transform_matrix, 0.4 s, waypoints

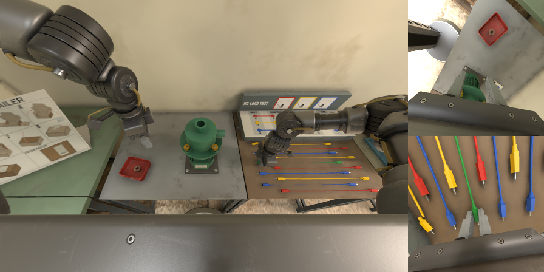R 414 -292 13, 0 -1 -100, -100 0 0, 13. L 379 190 290, 0 0 -100, 94 35 0, 45. Base. Head 0 55. Camera 122 0 668, 57 0 -82, 0 -100 0
right matrix: 0.004 -1.000 0.003 0.414 -1.000 -0.004 -0.005 -0.292 0.005 -0.003 -1.000 0.013; gripper: 0.013
left matrix: -0.346 0.938 0.004 0.379 0.938 0.346 -0.004 0.190 -0.005 0.002 -1.000 0.290; gripper: 0.045
base: 0.000 0.000 0.000
head: -0.001 0.960

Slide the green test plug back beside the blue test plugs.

right matrix: 0.005 -1.000 0.004 0.414 -1.000 -0.005 -0.005 -0.292 0.005 -0.004 -1.000 0.013; gripper: 0.033
